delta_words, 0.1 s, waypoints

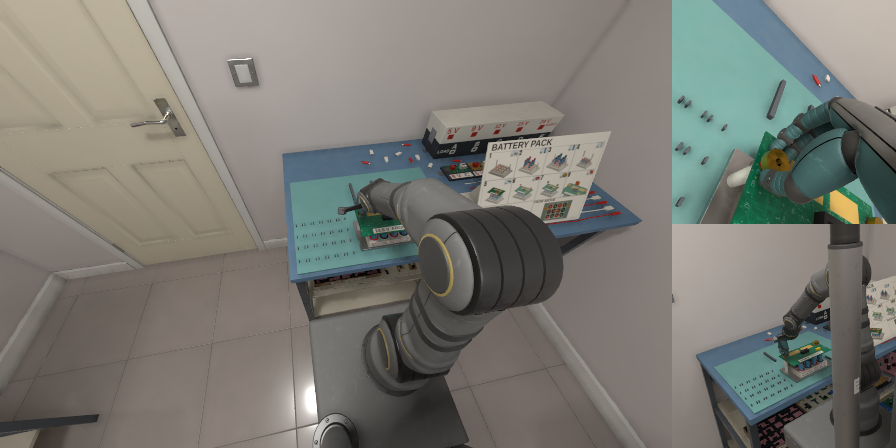R 80 548 459, 0 100 0, 2 0 100, 17, tips 13 26 104, 18 55 105, 3 55 106. Base. Camera 651, 0 80 61, 100 0 0

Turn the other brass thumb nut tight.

R right 0 cw 20 close 14t501514496i499491497m501493498 B500500500
